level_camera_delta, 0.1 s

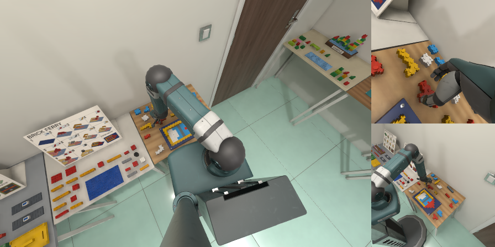R -220 939 465, 7 100 -4, -70 8 71, 55, tips 15 12 124, 21 82 125, 4 82 125. Base. Camera 994, 0 91 42, 100 0 0

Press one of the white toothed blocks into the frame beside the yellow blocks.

R444502522507493505501t500500500i500500500m500500500 B500500500
